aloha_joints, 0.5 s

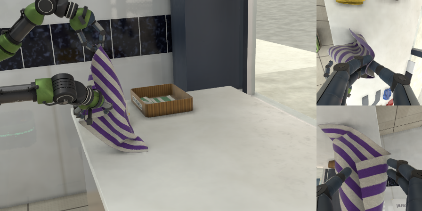R joints 0 -8 96 45 -40 -170, 512 -63 199, 16 77 -61, -98 21 1, 69, tips 0 -44 146, 12 42 147, -12 42 147. L joints -29 7 123 -23 -68 -163, 567 31 412, 43 -1 -90, 89 -12 43, 0, tips 0 7 145, 12 -2 146, -12 -5 147. Torso joints 840. Base. Camera 326 -1430 644, 28 91 -30, 95 -31 -5
[-0.502, 0.120, 2.142, -0.403, -1.178, -2.847, 0.00, 0.000, 0.007, 0.145, 0.012, -0.002, 0.146, -0.012, -0.005, 0.147, -0.003, -0.143, 1.683, 0.792, -0.695, -2.972, 0.55, 0.000, -0.044, 0.146, 0.012, 0.042, 0.147, -0.012, 0.042, 0.147, 0.840, 0.000, 0.000, 0.000]

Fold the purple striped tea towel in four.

[-0.502, 0.119, 2.143, -0.403, -1.179, -2.847, 0.00, 0.000, -0.016, 0.132, 0.012, 0.016, 0.137, -0.012, 0.014, 0.137, -0.111, -0.109, 1.652, 0.700, -0.616, -2.851, 0.55, 0.000, -0.044, 0.146, 0.012, 0.043, 0.147, -0.012, 0.043, 0.147, 0.840, 0.000, 0.000, 0.000]
